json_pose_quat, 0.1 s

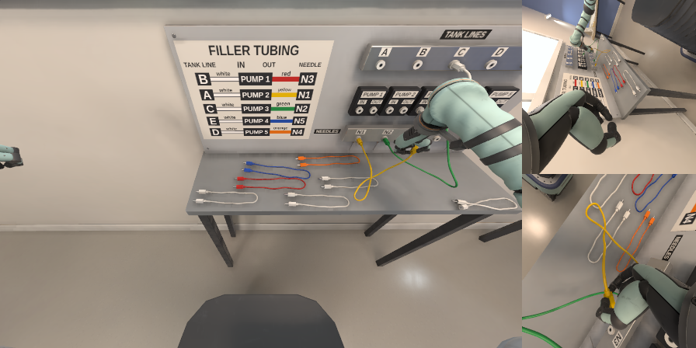R 528 -465 1019, 9 -74 -67, 44 63 -64, 3, tips 15 27 90, 15 49 92, 5 37 53. L 343 441 1156, 45 12 -88, -26 97 0, 0, tips 15 -30 90, 16 -48 92, 6 -37 62. Base. Head 0 43. Camera 133 0 1379, 65 0 -76, 0 -100 0
{"right": {"position": [0.528, -0.465, 1.019], "rotation": [0.132, 0.190, 0.893, -0.386], "gripper": 0.003, "thumb": [0.015, 0.027, 0.090], "index": [0.015, 0.049, 0.092], "middle": [0.005, 0.037, 0.053]}, "left": {"position": [0.343, 0.441, 1.156], "rotation": [0.239, -0.126, 0.962, 0.032], "gripper": 0.000, "thumb": [0.015, -0.030, 0.090], "index": [0.016, -0.048, 0.092], "middle": [0.006, -0.037, 0.062]}, "base": [0.000, 0.000, 0.000], "head": [0.000, 0.749]}

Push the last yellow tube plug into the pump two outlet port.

{"right": {"position": [0.537, -0.470, 1.040], "rotation": [0.146, 0.083, 0.891, -0.422], "gripper": 0.000, "thumb": [0.015, 0.033, 0.088], "index": [0.016, 0.043, 0.089]}, "left": {"thumb": [0.015, -0.030, 0.089]}}
